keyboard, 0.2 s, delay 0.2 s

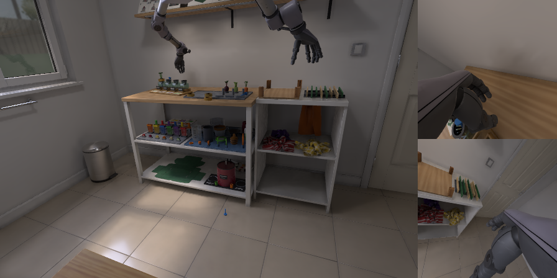R 426 76 1089, 0 100 0, 89 0 46, 96, tips 15 -12 123, 26 105 124, 5 106 125, -16 106 122, -40 102 103. L -251 178 2140, 15 97 -17, 48 -22 -85, 36, tips 15 -22 124, 23 -73 126, 5 -72 125, -11 -40 66, -27 -38 59. Base. Camera 1206, -2 37 93, 100 6 0

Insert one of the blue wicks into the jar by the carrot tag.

L> a39 f1 s15 k2 q5 j9 x1
